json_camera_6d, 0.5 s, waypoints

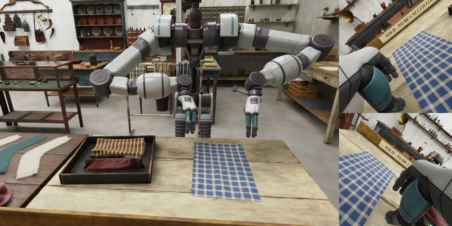R 101 78 1133, -2 100 9, 3 9 -100, 55, tips 22 20 153, 30 96 155, 6 96 154. L 387 86 1096, 1 97 25, 23 -25 94, 55, tips 21 -20 153, 30 -96 155, 6 -96 154. Base. Camera 1402, -2 -93 -36
{"right": {"position": [0.101, 0.078, 1.133], "rotation": [0.999, 0.017, 0.033, 0.031, 0.093, -0.995], "gripper": 0.055, "thumb": [0.022, 0.020, 0.153], "index": [0.030, 0.096, 0.155], "middle": [0.006, 0.096, 0.154]}, "left": {"position": [0.387, 0.086, 1.096], "rotation": [-0.974, -0.047, 0.222, 0.227, -0.249, 0.941], "gripper": 0.055, "thumb": [0.021, -0.020, 0.153], "index": [0.030, -0.096, 0.155], "middle": [0.006, -0.096, 0.154]}, "base": [0.000, 0.000, 0.000]}

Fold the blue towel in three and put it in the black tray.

{"right": {"position": [0.118, 0.192, 0.976], "rotation": [1.000, -0.015, 0.025, 0.029, 0.328, -0.944], "gripper": 0.055, "thumb": [0.021, 0.020, 0.153], "index": [0.030, 0.096, 0.155], "middle": [0.006, 0.096, 0.154]}, "left": {"position": [0.332, 0.200, 0.941], "rotation": [-0.970, -0.066, 0.234, 0.242, -0.352, 0.904], "gripper": 0.056, "thumb": [0.021, -0.020, 0.153], "index": [0.030, -0.096, 0.155], "middle": [0.006, -0.096, 0.154]}, "base": [0.000, 0.000, 0.000]}
